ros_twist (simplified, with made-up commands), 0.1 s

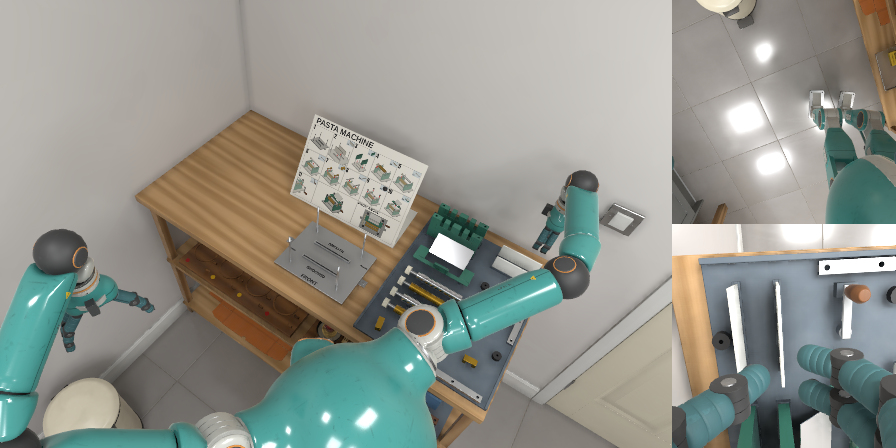R 134 -765 209, -2 5 -100, -43 90 6, 16, tips 0 -17 146, 12 16 147, -12 16 147. L 331 330 408, 0 0 -100, 0 -100 0, 126, tips 0 75 145, 12 -74 147, -12 -74 147. Base. Camera -221 211 1249, 52 -36 -78, -51 -86 6

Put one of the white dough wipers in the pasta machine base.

right_twist: {linear: {x: -0.001, y: -0.001, z: -0.071}, angular: {x: 0.00, y: 0.00, z: 0.00}}
right_gripper: {position: 0.016}
right_thumb: {thumb_x: 0.000, thumb_y: 0.000, thumb_z: 0.000}
right_index: {index_x: 0.000, index_y: 0.000, index_z: 0.000}
right_middle: {middle_x: 0.000, middle_y: 0.000, middle_z: 0.000}
left_twist: {linear: {x: 0.000, y: 0.000, z: 0.000}, angular: {x: 0.00, y: 0.00, z: 0.00}}
left_gripper: {position: 0.126}
left_thumb: {thumb_x: 0.000, thumb_y: 0.000, thumb_z: 0.000}
left_index: {index_x: 0.000, index_y: 0.000, index_z: 0.000}
left_middle: {middle_x: 0.000, middle_y: 0.000, middle_z: 0.000}
cmd_vel: {linear: {x: 0.000, y: 0.000}, angular: {z: 0.00}}
